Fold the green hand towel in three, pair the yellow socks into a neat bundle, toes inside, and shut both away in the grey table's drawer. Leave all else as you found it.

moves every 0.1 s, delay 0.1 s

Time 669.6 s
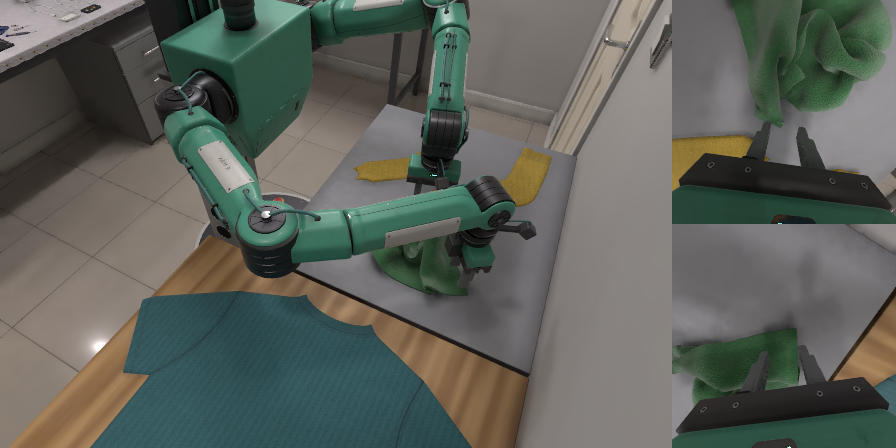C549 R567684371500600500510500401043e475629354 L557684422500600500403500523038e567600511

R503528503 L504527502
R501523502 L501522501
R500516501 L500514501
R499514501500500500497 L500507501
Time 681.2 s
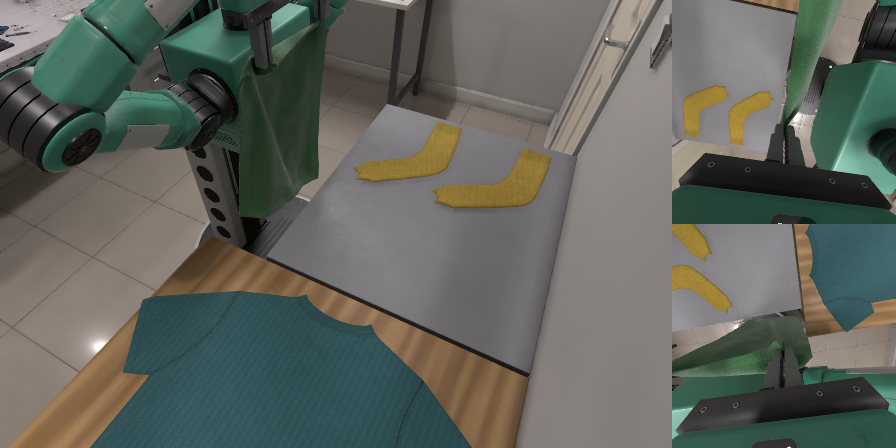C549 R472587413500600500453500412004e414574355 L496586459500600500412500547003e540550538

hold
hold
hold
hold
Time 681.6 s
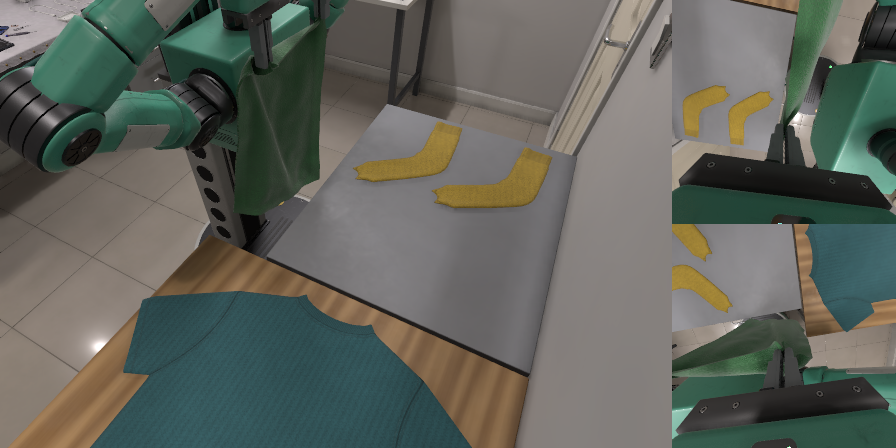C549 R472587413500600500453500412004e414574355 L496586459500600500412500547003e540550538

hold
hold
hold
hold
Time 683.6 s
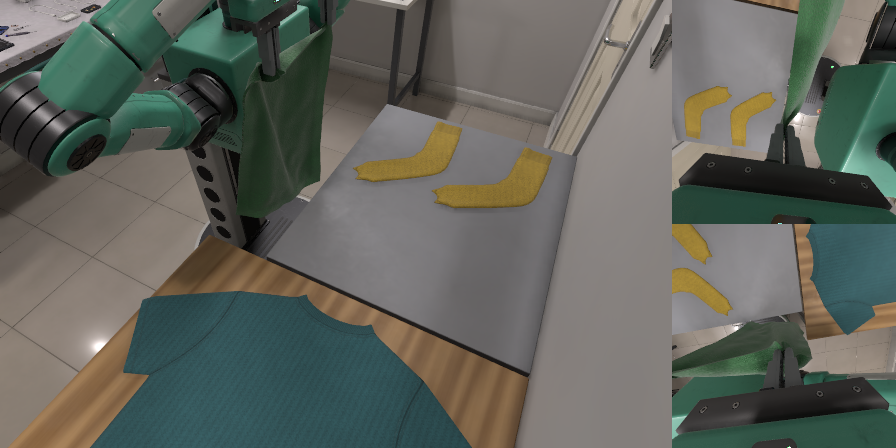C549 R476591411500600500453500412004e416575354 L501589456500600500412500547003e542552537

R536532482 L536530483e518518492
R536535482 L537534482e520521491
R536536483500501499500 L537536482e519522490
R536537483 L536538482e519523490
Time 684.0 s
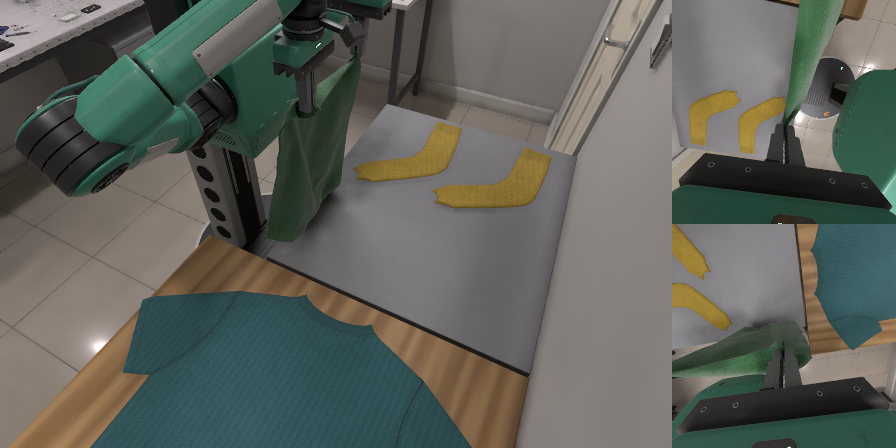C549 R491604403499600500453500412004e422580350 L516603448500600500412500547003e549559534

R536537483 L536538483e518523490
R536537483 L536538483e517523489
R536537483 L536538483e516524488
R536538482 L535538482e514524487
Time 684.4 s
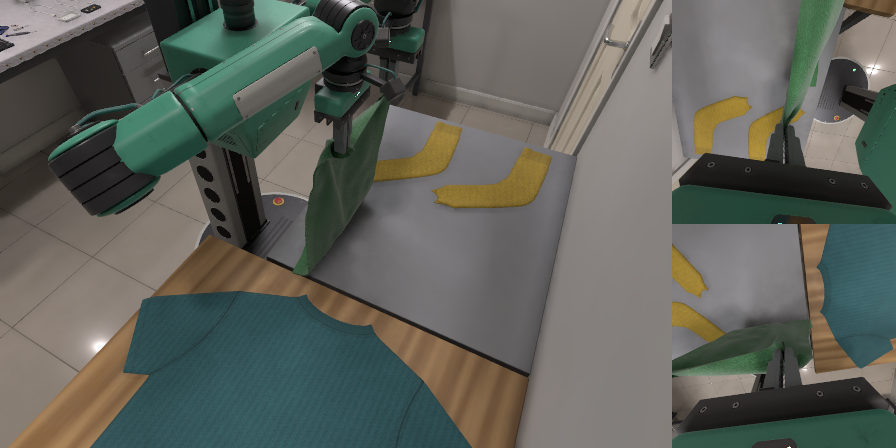C549 R507620395500600500453500412004e430586348 L531619440500600500412500547003e556568529

R536538482 L536538482e513525487
R535537482 L535537482e512525486
R536537483 L536537482e511525485
R536538483 L536537482e510526484
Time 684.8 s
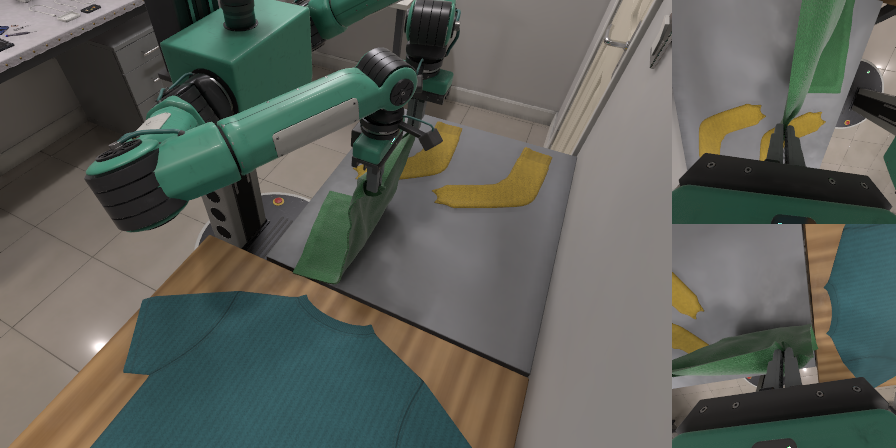C549 R521636387499600500453500412004e438592346 L546636432500600501412500547003e562578524

R537538483 L536538482499500500500e509527484
R537537482 L535538482e508527483
R536537482 L536537482e506528481
R536537482 L536537482e505530480
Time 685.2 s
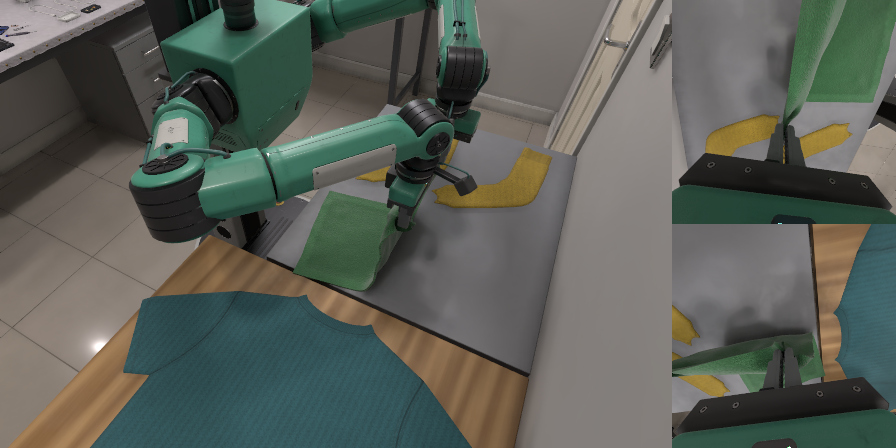C549 R537653379499600500453500412004e449598347 L562653424500600500412500547003e565589517

R536537483 L535538482e503531478
R537537483 L536537481e500529475
R536537483 L536537481e498531474
R535536483 L534536482e496531474
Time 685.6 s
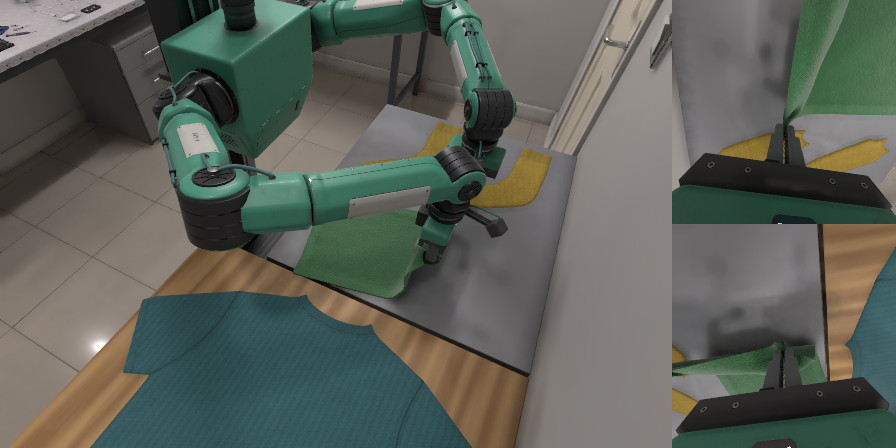C549 R552669371499600500453500412004e460605349 L577669416500600501412500547003e567601509

R531531485 L530533485499500500500
R526527488 L526528486
R522522490 L522524488
R520521491500500499500 L519522490
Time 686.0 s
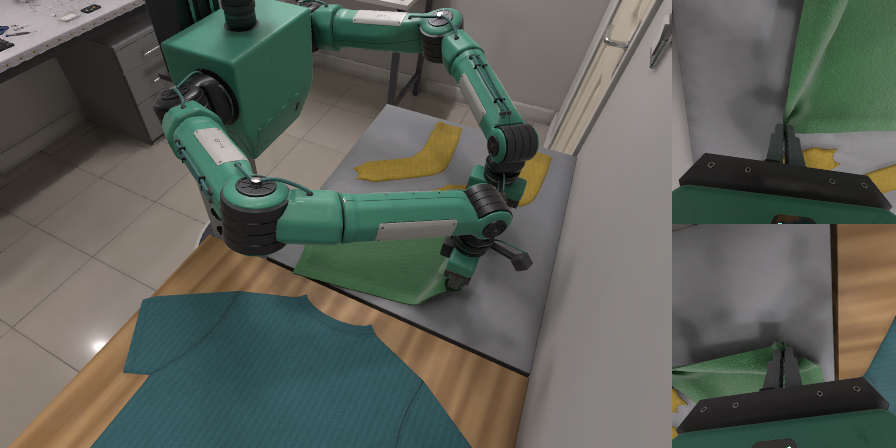C549 R564682364499600500453500412004e471613353 L589683409500600500412499547003e565613499

R518519492 L517520492
R514516494500500499514 L514517493500500500514
R507508495 L510509496
R501502496500500500511 L505502498499500499516
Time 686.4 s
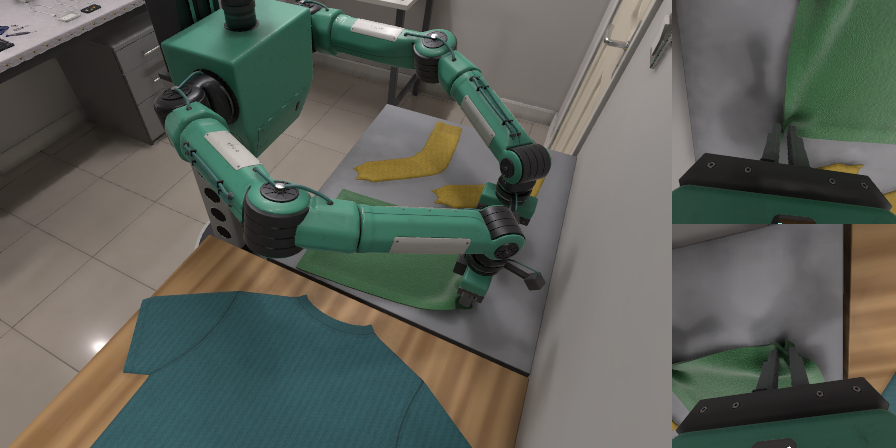C549 R570690361500600500453500412018e478619356 L596692405499600501412499547018e561622492

R498498497 L503498499499500499500
R497498498499501500509 L502499499500500500509
R497499497 L502499499
R497498497500500500500 L502498500
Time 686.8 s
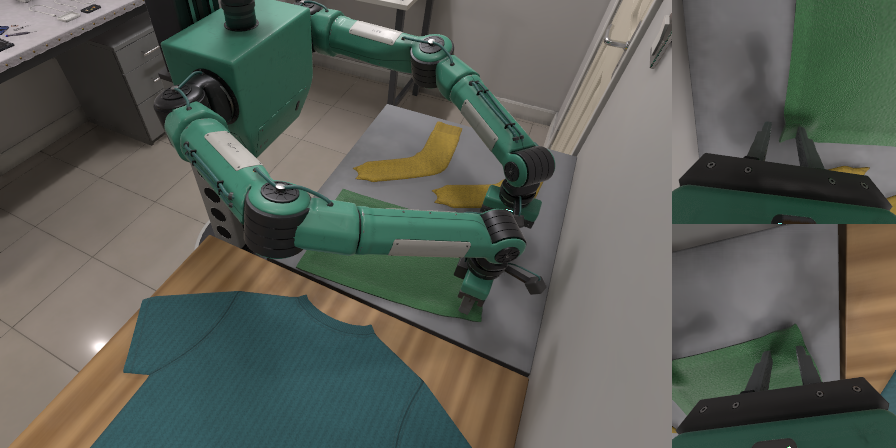C549 R570690359500600500453500412036e478619356 L598692404500600501412500547036e559624489

R496489499 L500491501
R495479503e497488500 L496482503
R487469507500497500500 L488471508e506479512
R479465511500493500504 L480466513500500499503e510471520
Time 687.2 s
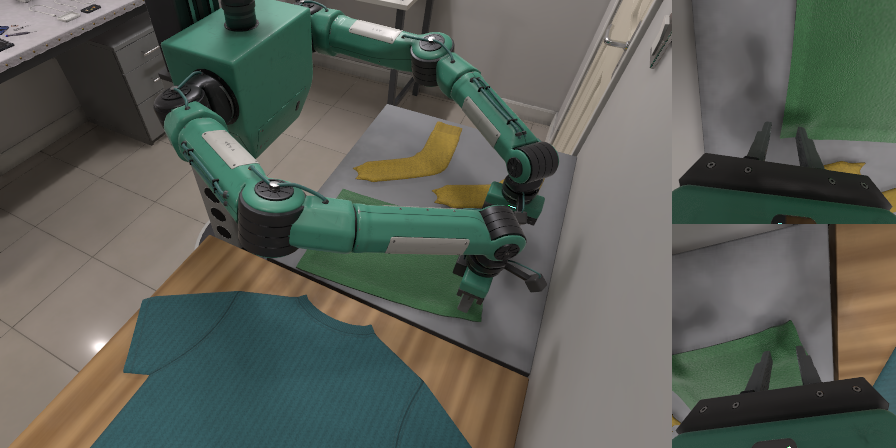C549 R568685359500600500453500412036e476617355 L597687404500600500412500547036e559622489

R472470513500483500500 L471469517e512472527
R469480515500473500506 L463478520500500500505e513477529
R464489517500468500500 L459487522e512482529
R461493519500467500503 L458493523500500501503e509484525
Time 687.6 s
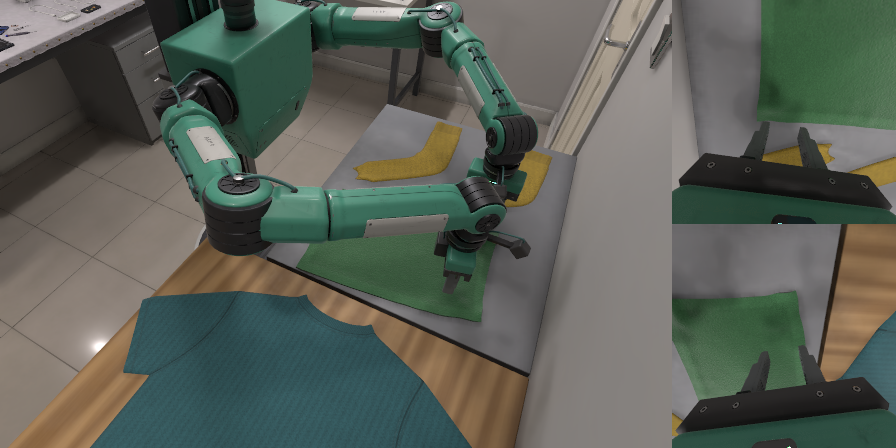C549 R557675364500600500480500402043e467610351 L585676411501600500412501547042e565610500

R458495521500467500500 L456496523
R458495520500467500500 L456496523500500500503
R458496520501467500500 L456497523e504489518
R458498520501468501505 L457498523e502488514
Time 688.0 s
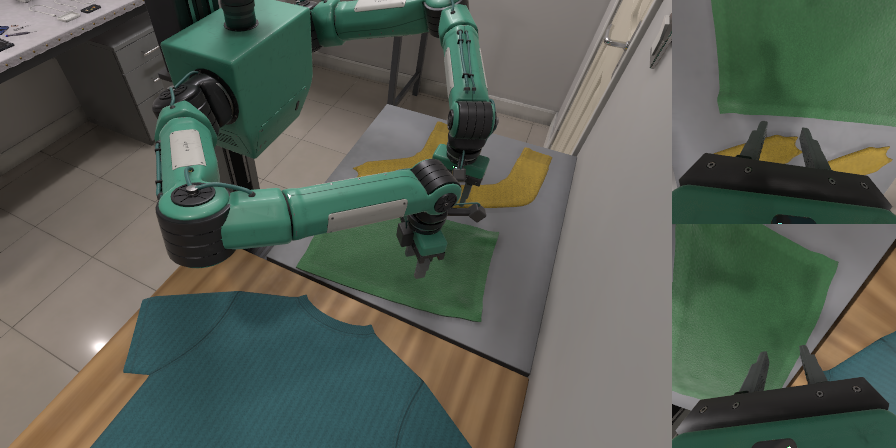C549 R540673372501600499527499404046e453609345 L567674420501600500412501547048e568603511

R459500520500468501500 L457501523e502491512
R460503520500467501500 L458504523e502494510
R460507520500467500500 L459508522e501497507
R462509519501469500500 L461511521500500501503e501499505
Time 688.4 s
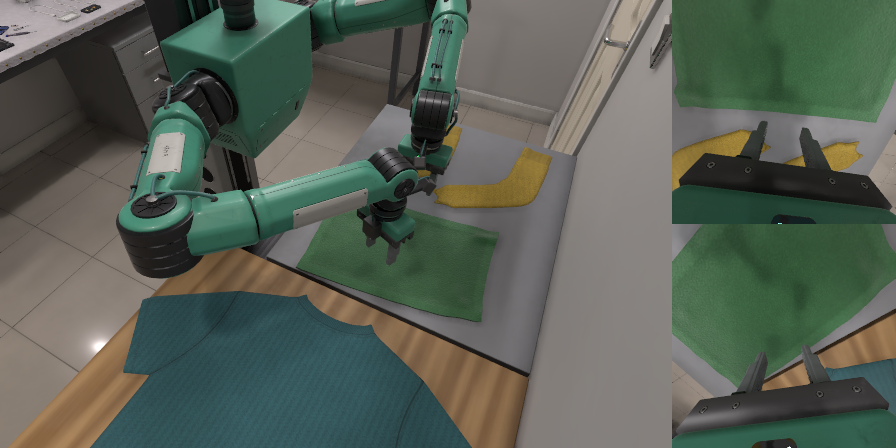C549 R523674380500600499568499427051e441610341 L549675429501600500412501547048e569598517

R470509515501476501500 L470510516
R479507510500483501500 L480507512
R489504506500491500500 L490504506
R496501503500497500500 L496501503
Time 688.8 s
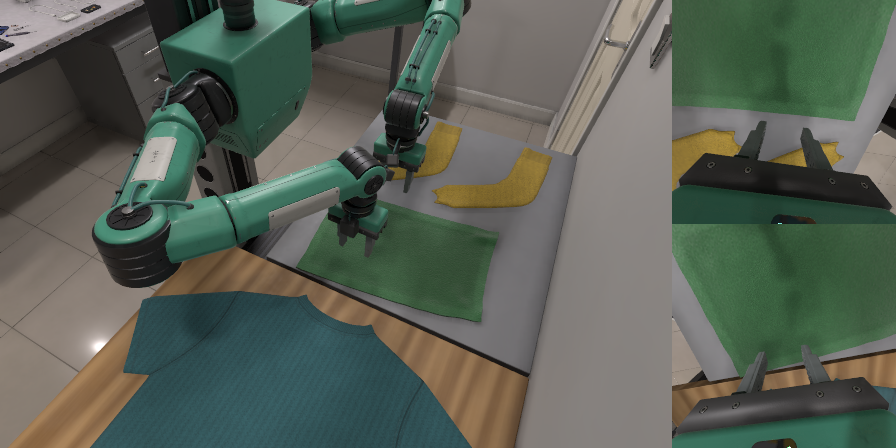C549 R512678386500600500588500452051e433614340 L538679435500600500412500547051e569597519

hold
hold
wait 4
L500499500
hold
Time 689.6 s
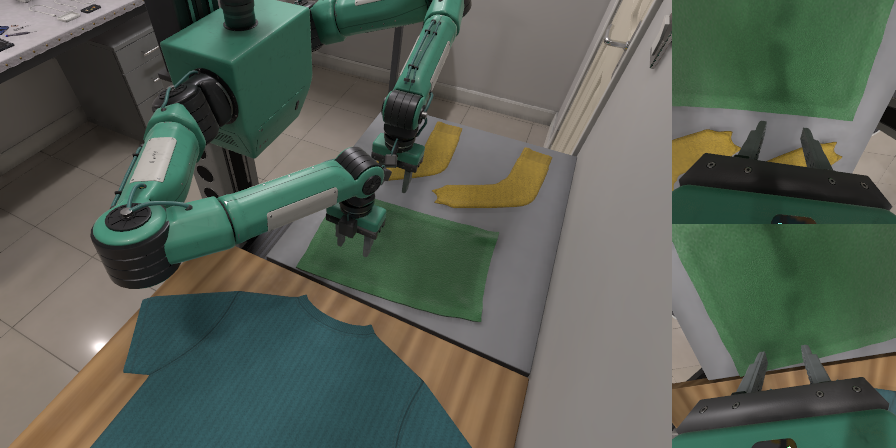C549 R512678386500600500588500453051e432614339 L538679435500600500412500547051e569597519

hold
hold
R499503497500499500500 L497503500500499499500
R498510490500497500500 L492510497500497499500
R498518482500495500500 L487518495500494500500
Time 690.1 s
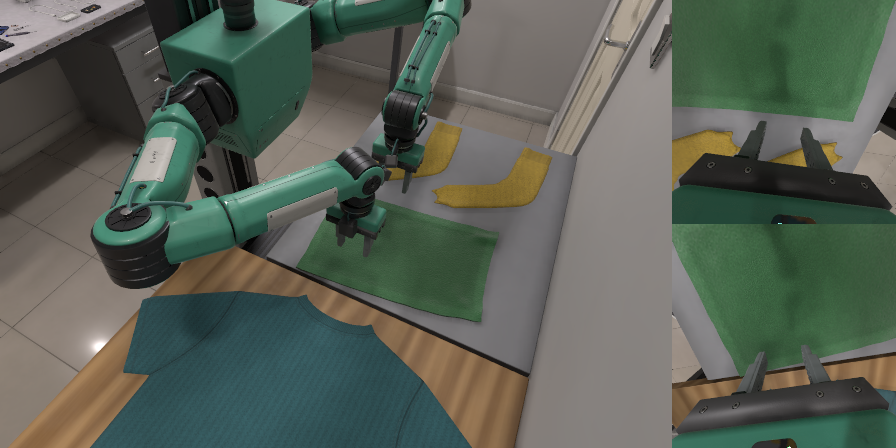C549 R512679386500600500588500453051e432614339 L538680435500600500411500546051e569598518

R498522478500493500500 L485523493500493500500
R498525481500493500500 L487525495500494500500
R498526488 L492523497500496500500
R499521495 L497515499
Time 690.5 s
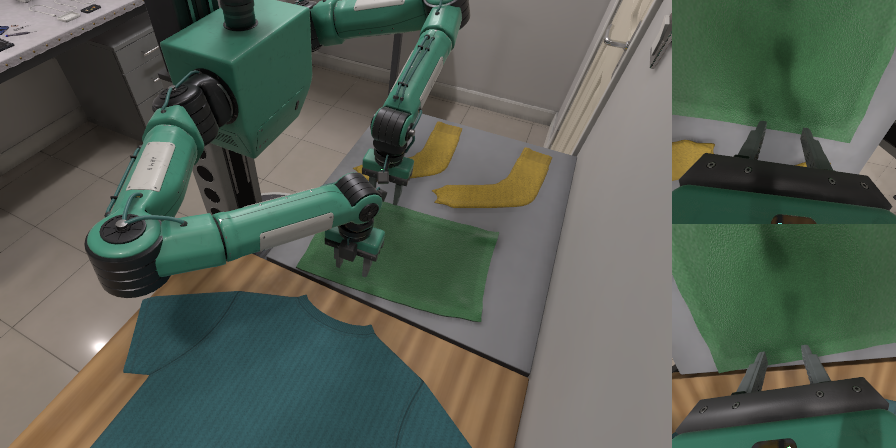C549 R511688377500600500592500461051e428619338 L532689432500600500408500539051e568602511

R499514499 L499510501
R499509501 L499507501
R499509501 L499508501
R499507500 L500507500500500500497
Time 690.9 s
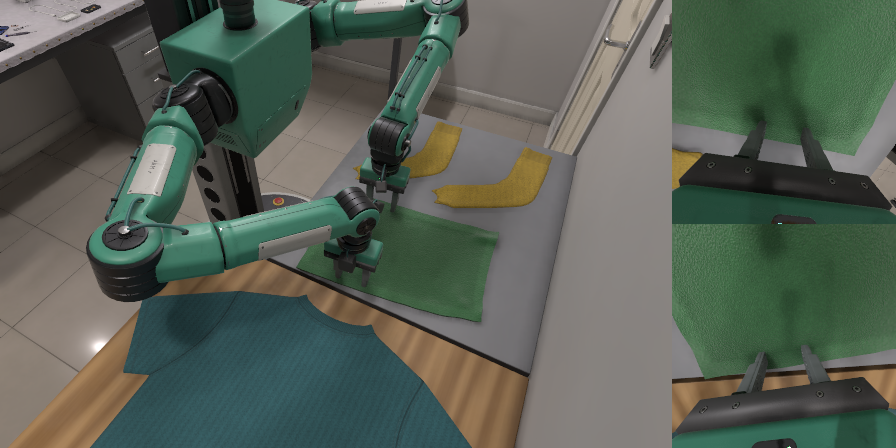C549 R511693376501600500593499462050e427621338 L531694432500600500407500537051e568605510

R499505501 L500506501
R499504501500500501490 L500504501500500500492
R499503501 L500503501
R499502501 L501502501
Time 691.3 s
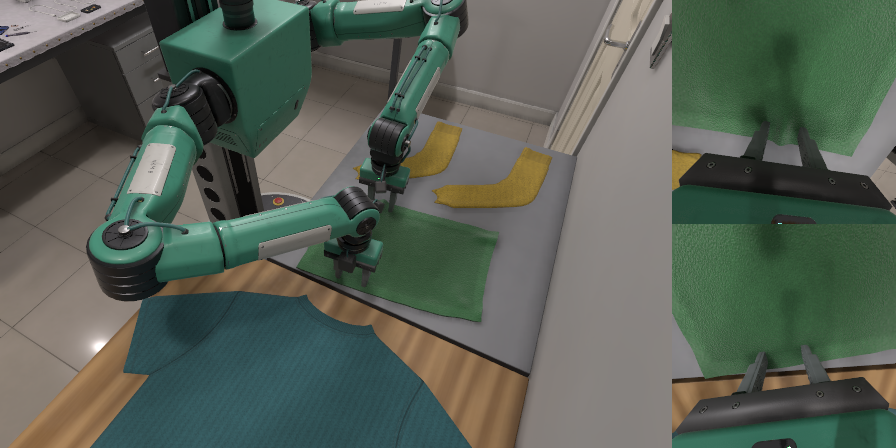C549 R511693376501600500593499462042e428621338 L531694432500600500407500537041e568605510

hold
R499501502500500500490 L500502502500501500490
L500501502
L500501502500500500500
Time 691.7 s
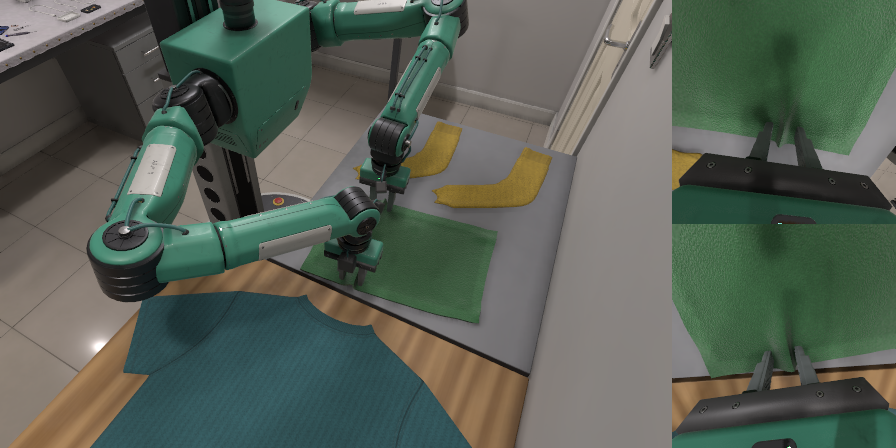C549 R511693376501600499593499462031e427621338 L531694432500600500407500537031e568605510

hold
R499501502501500501492 L500502502500500500492
hold
hold
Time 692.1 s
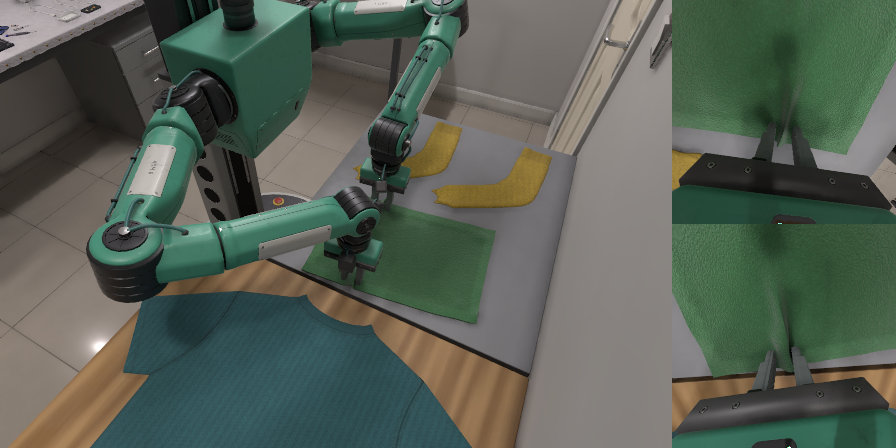C549 R511693376500600500593499462023e427621338 L531694432500600500407500537023e568605510

hold
R500501502500500500490 L500502502500500500490
hold
hold
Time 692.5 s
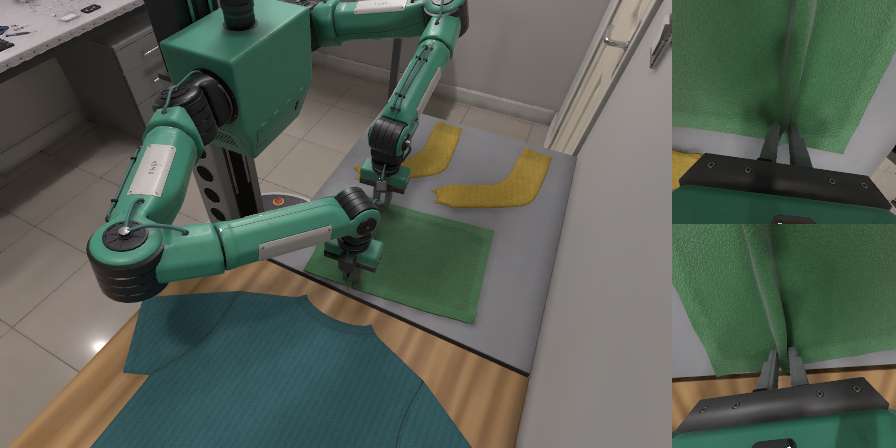C549 R511693376500600500593500462015e427621338 L531694432500600500407500537014e569605510

hold
R500502502500500500493 L500502502501500500493
R500501502500500500493 L500502502501500500493
R499501502500500500494 L500502502
R499501502500500500494
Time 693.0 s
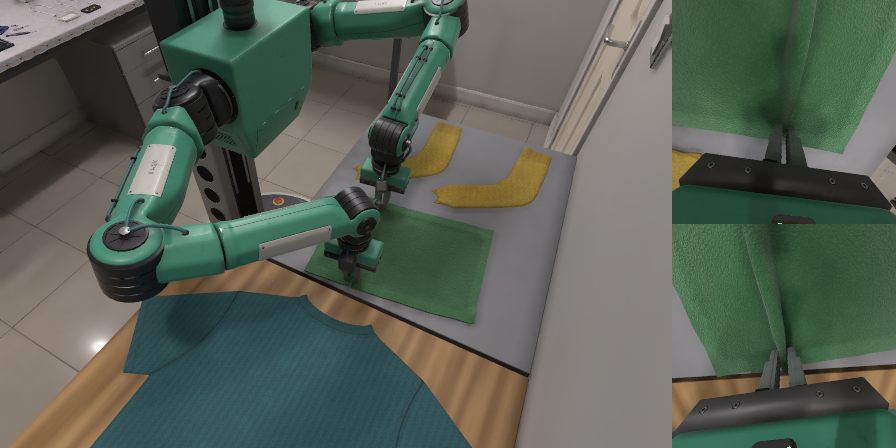C549 R511693376500600500593500462012e428621338 L532694432500600500407500537006e568605510

R499501502500500500495
R500502502500500501495
R500501502500500501495
hold
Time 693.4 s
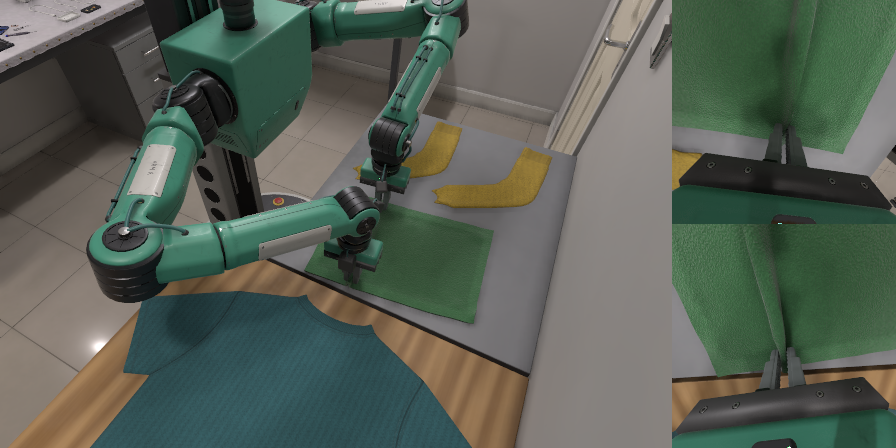C549 R511693376500600500593500463011e428621338 L532694432500600500407500537006e568605510

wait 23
R499502502
hold
R499501502
hold
hold
hold
hold
hold
hold
hold
hold
hold
hold
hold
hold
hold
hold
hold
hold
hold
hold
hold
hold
R495492506500501500500 L497493505500501500500
R491482510500502500500 L494483509500502500500
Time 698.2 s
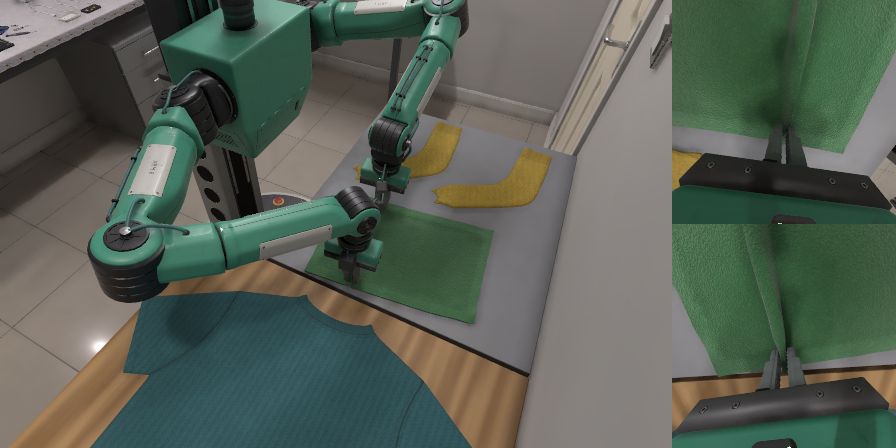C549 R511693376500600500593500463011e428621338 L532694432500600500407500537006e568605510

R485468515500503500500 L491469513500503500500
R480458518500503500500 L488458515500503499500e498475514
R478453520500504500500 L487453516500504499500e496472515
R478453520500504501500 L486453516500504500500e495474515
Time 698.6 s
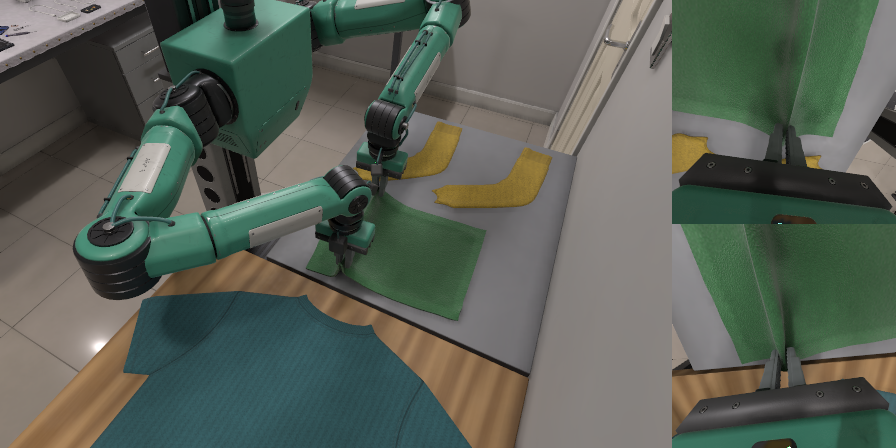C549 R505681381501600500591499459008e423618338 L529683436500600500409500540006e568599515

R479452520500504501500 L487453516500504501500e496477517
R480452519500503501500 L487453515500504500500e495477515
R480451518500503500500 L486452514e493477513
R480451515 L484452514501502500500e491477512
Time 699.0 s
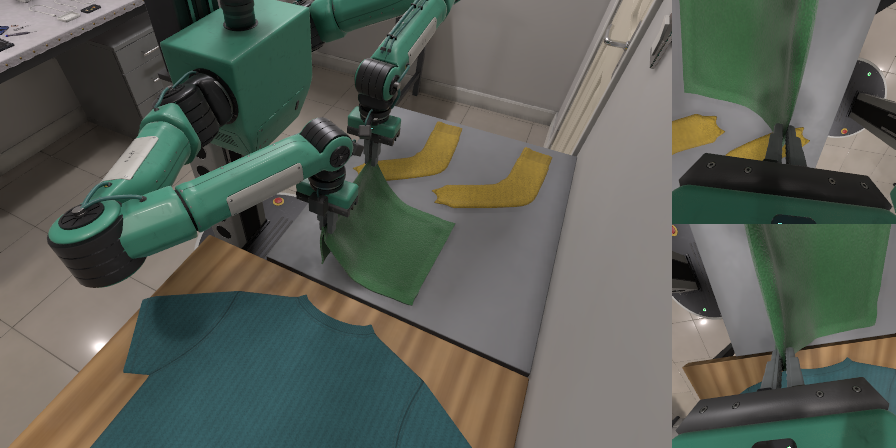C549 R497662389500600500589500454008e419612339 L523663442500600499411500546006e566588522

R480451513 L483451513e490477511
R481449512 L483450512e489476510
R482449511500500501500 L482449511e488477509
R483450511 L482451510e487478508
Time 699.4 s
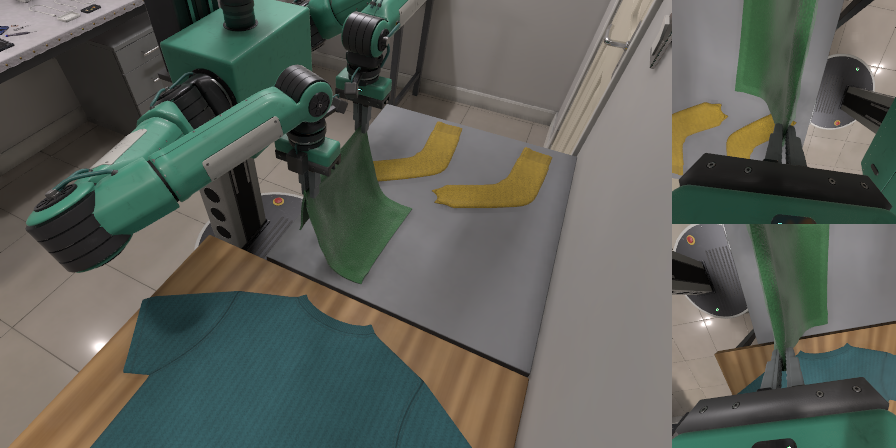C549 R488641395501600500588499453008e415605341 L516642447500600500412500547006e562577527

R483449510 L483450510e486478507
R486452509 L485454509e487481506
R500475501 L499476501
R516504493 L516503493
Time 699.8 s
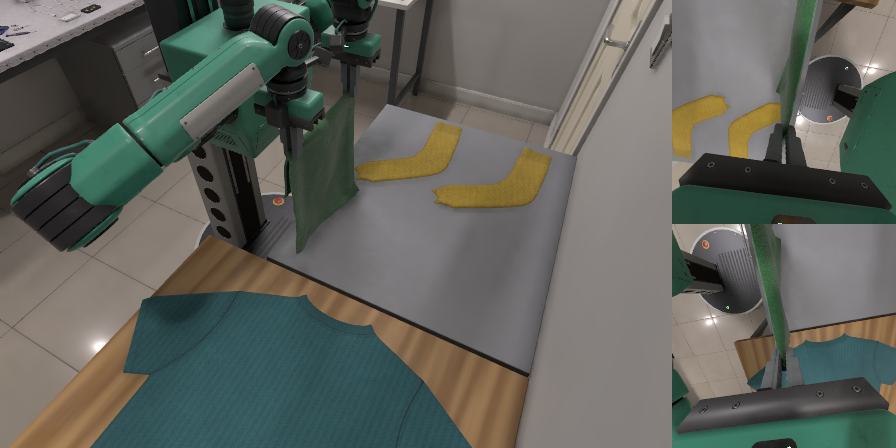C549 R482621398501600500588499453008e415597343 L510622450500600500412500547006e556568530

R528526486e511508497 L529526486
R531537485e511511496 L531537485
R530541486e512514495 L530541485
R530541486e514515495 L529540485
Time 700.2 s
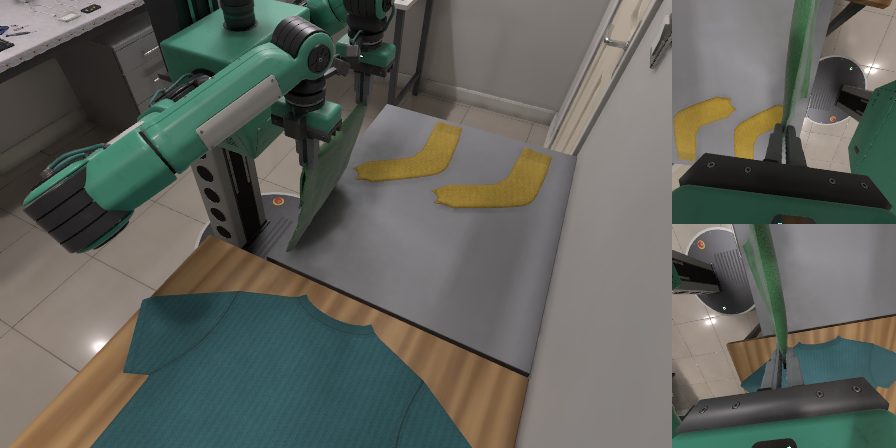C549 R491628393500600500588500453008e419599342 L519629445500600500412499547006e560574528

R531541485e516514496 L530539485
R531541485e517514497 L531539485
R531540485e518513498 L531539485
R530538486e518513498 L530538485
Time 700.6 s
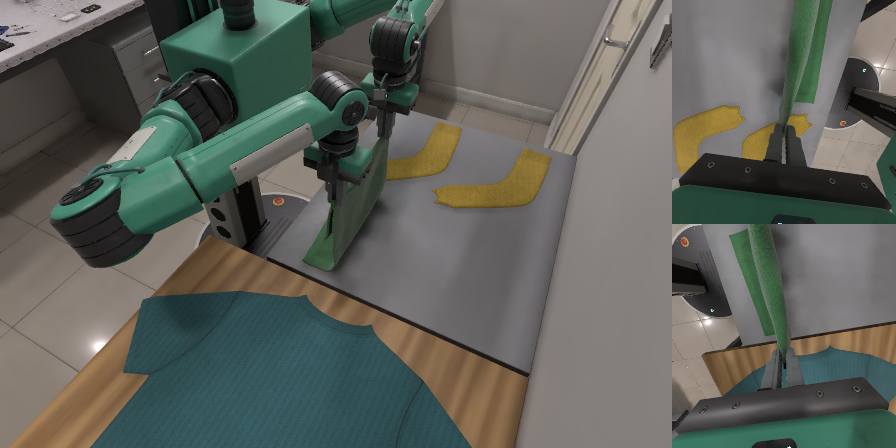C549 R504645387499600500588500453008e425604341 L532646439500600501412500547006e565584524

R525531488e516510499 L524531488
R518523492 L517522492
R509511497 L508510497499500500500
R502503500
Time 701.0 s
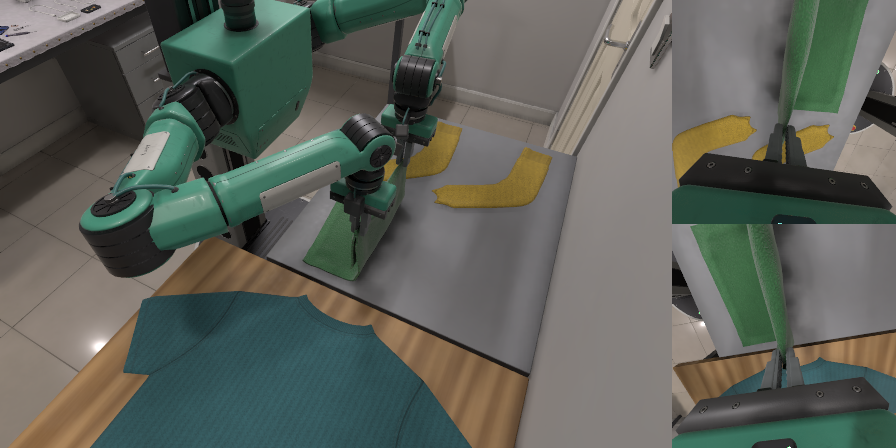C549 R514659381499600500588500453008e431609340 L542660433500600501412500547006e568592521

L500499501
hold
hold
hold
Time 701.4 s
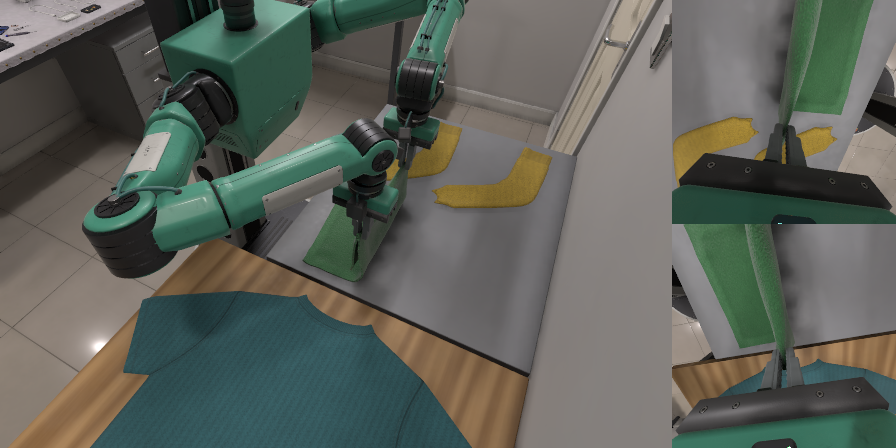C549 R515660381500600500588500453008e432609340 L543661433500600500412500547006e568593521

hold
hold
hold
hold
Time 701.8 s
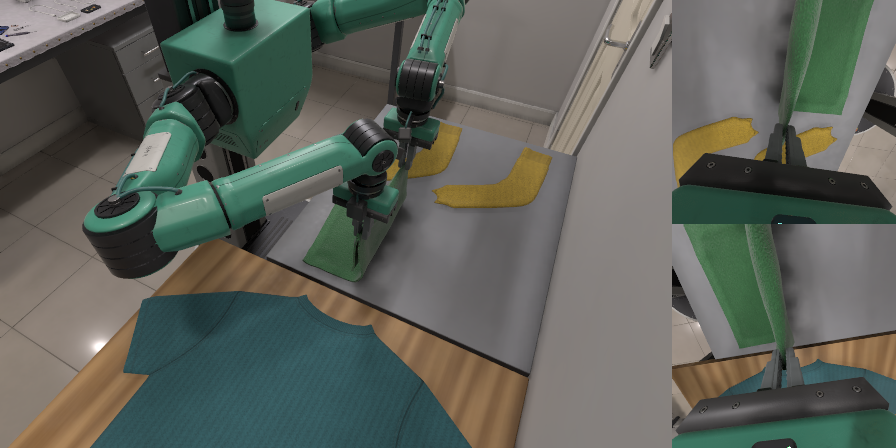C549 R515660381500600500588500453008e432609340 L543661433500600500412500547006e568593521

hold
hold
hold
hold
hold
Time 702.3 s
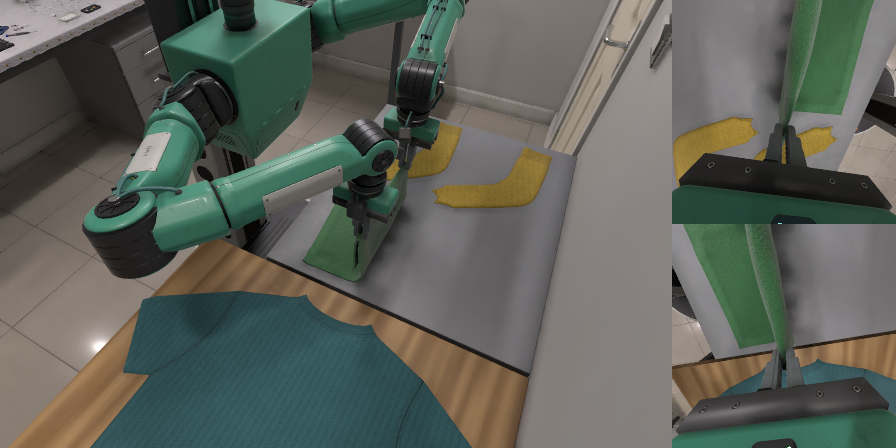C549 R515660381500600500588500453008e432609340 L543661433500600500412500547006e568593521

hold
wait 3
R494503503 L492503505
R488508505 L483509508e500500499
R482514507 L474515511e499500496
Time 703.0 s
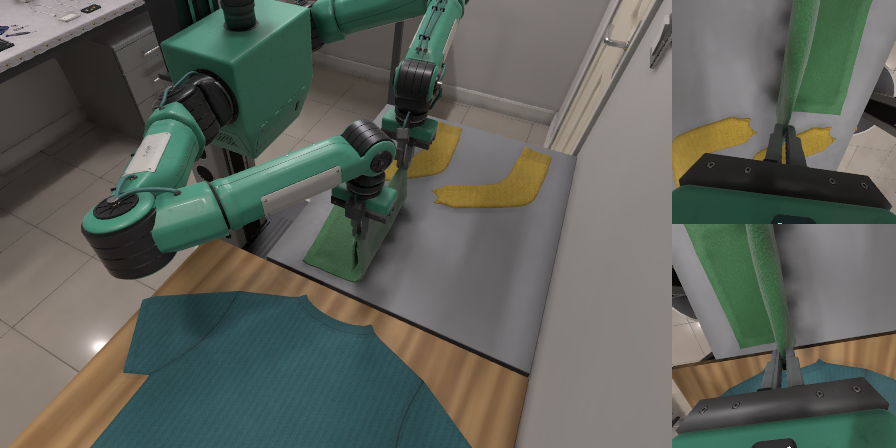C549 R513661381500600500588500453008e431609340 L541662434500600500412500547006e568593521

R478518508 L470518513
R474522509 L468522514
R474524510 L468523513
R473526511 L469526513
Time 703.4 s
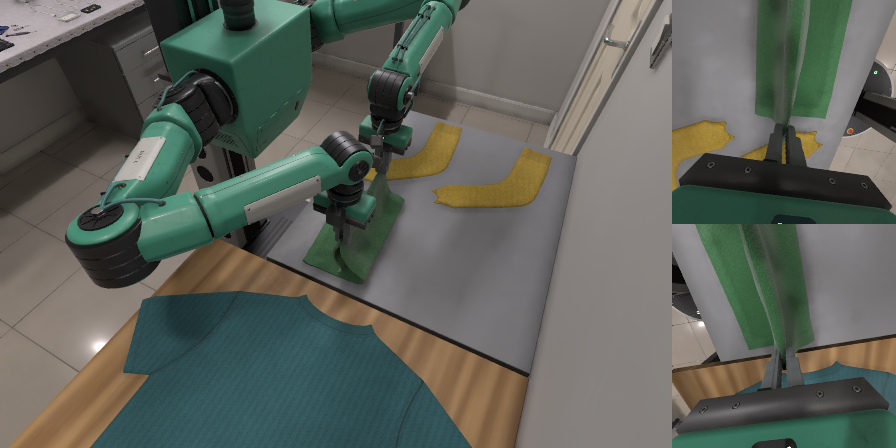C549 R504669384500600500588500453008e425613339 L528670438500600500412500547006e568594520

R473527511 L472527512e499507489
R475526510 L475527511500500500500
R477524510 L478525510
R480521509 L481522509
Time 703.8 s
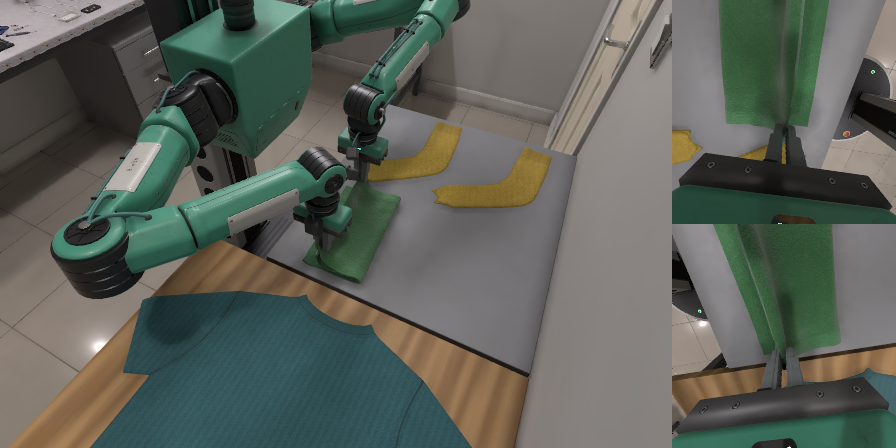C549 R494681388500600500588500453008e417619338 L517682443500600500412500547006e568596515

R483519508 L484519508
R486516507 L486516507
R488513506500500500516e494504500 L488514507500500500518
R490507505e494500500 L490508506
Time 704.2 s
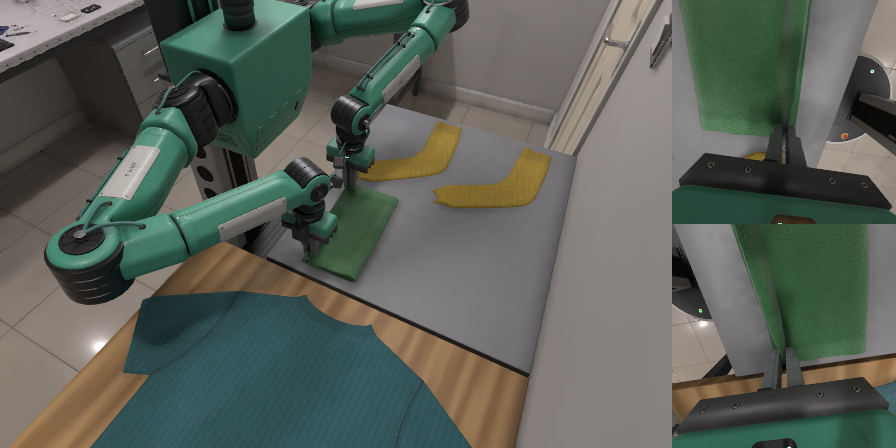C549 R487689391500600500588500453009e413623338 L510690446500600500412500547006e567600511

R491502506500500500521 L492503506500500500527
R492499505 L492500505
R493499504 L493499504
R495500503
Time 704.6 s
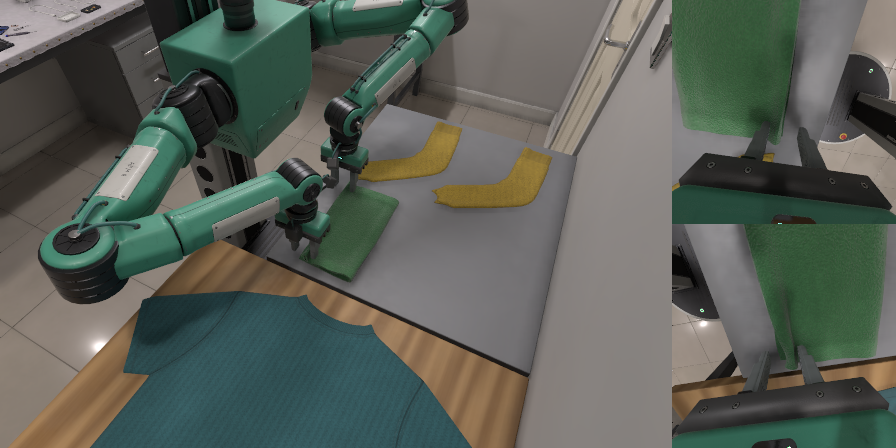C549 R484690393500600500588500453040e410623338 L507691448500600500412500547040e567601509

L498500502
hold
R500499501
hold
R500498501 L500497501
R501492502 L502488502
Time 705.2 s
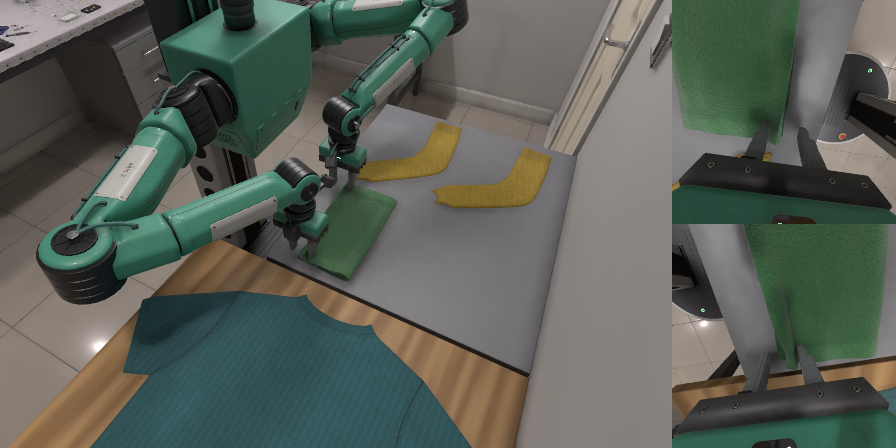C549 R483690393500600500588500453040e410623338 L506691448500600500412500547040e567601509

R503484503 L506478503e500487511
R509475506 L518469506500496500500e503482524
R516470510 L531466509500492500500e507483536
R526473515500497500500 L543474511499488500500
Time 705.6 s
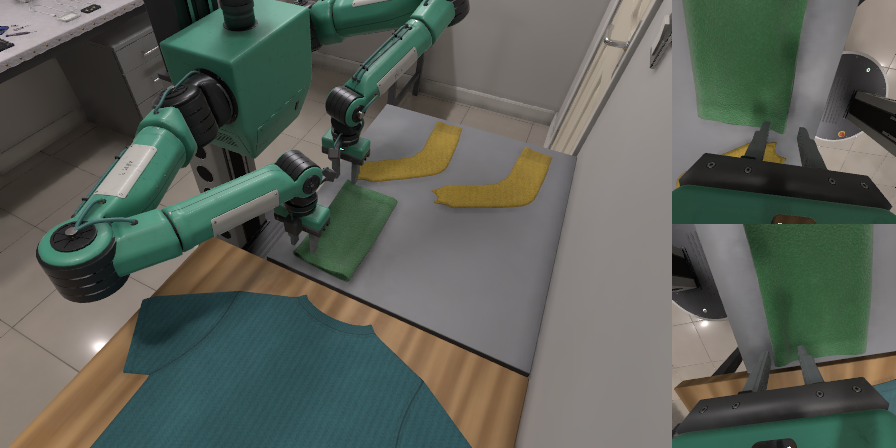C549 R485684394500600500588500453040e412621338 L510684449500600500411500545040e567596514

R532480518500495500500 L550486513500484500497
R536489520500494500500 L554494513500482500500
R538494521500494500497e551488507 L554496513500483500500e507503537
R538497522500494500500e551489510 L553497513500483499500e505502534
